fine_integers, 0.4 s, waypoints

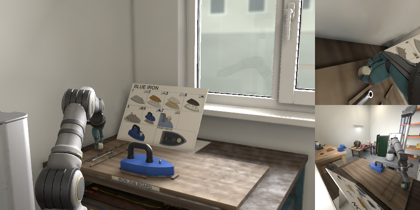R 602 262 46, 0 0 -100, 90 43 0, 24, tips 13 21 104, 16 57 105, 2 57 105. Base. Camera -578 -574 498, 89 42 -19, 42 -91 -1
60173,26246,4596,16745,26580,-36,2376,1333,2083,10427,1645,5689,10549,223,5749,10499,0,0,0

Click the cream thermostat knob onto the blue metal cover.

58098,21029,14358,18269,25545,-49,840,1433,5283,9028,1665,3288,9628,343,4497,10004,0,-3,0
